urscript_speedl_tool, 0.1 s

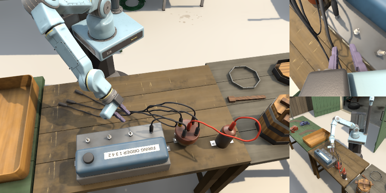R -74 799 482, 63 72 -30, -44 0 -90, 28. Base. Camera 923, 0 82 58, 100 0 0

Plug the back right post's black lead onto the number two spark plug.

speedl(in_tool([-0.138, 0.001, -0.091, -0.04, -0.70, -0.06]), a=5)
rq_move(156)
set_base([0.000, 0.000, 0.00])
